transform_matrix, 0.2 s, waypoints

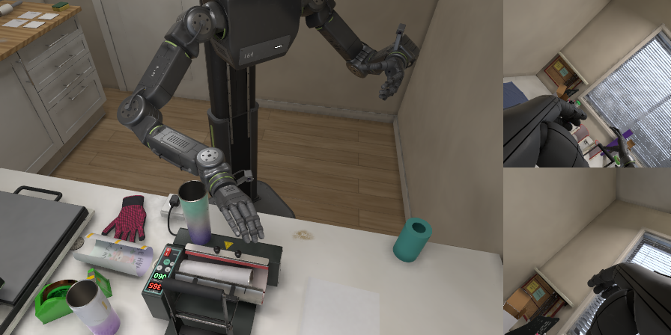R 662 -395 420, 80 -14 -58, 58 -5 81, 81, tips 12 -11 103, 18 90 104, 3 89 106, -11 90 102, -24 87 86. L 498 79 553, -19 -98 -2, -98 19 9, 81, tips 13 10 103, 18 -89 104, 3 -89 105, -11 -90 102, -24 -88 86. Camera 995 -604 994, -61 38 -70, 54 84 0
right matrix: 0.144 0.581 0.801 0.662 0.988 -0.047 -0.144 -0.395 -0.046 0.812 -0.581 0.420; gripper: 0.081; thumb: 0.012 -0.011 0.103; index: 0.018 0.090 0.104; middle: 0.003 0.089 0.106; ring: -0.011 0.090 0.102; little: -0.024 0.087 0.086
left matrix: 0.082 -0.978 -0.193 0.498 -0.032 0.191 -0.981 0.079 0.996 0.086 -0.016 0.553; gripper: 0.081; thumb: 0.013 0.010 0.103; index: 0.018 -0.089 0.104; middle: 0.003 -0.089 0.105; ring: -0.011 -0.090 0.102; little: -0.024 -0.088 0.086

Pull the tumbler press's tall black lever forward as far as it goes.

right matrix: -0.073 0.575 0.815 0.668 0.996 0.089 0.026 -0.411 -0.058 0.813 -0.579 0.430; middle: 0.003 0.090 0.106; little: -0.024 0.088 0.085
left matrix: 0.081 -0.978 -0.193 0.498 -0.032 0.191 -0.981 0.079 0.996 0.085 -0.016 0.553
